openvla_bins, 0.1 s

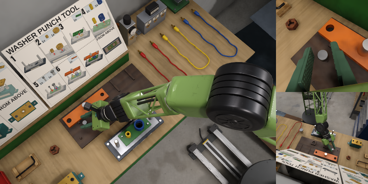R -234 129 1082, -76 30 57, -9 -93 37, 33. Camera 1118, 0 -37 -93

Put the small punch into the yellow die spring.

128 128 129 128 128 128 81
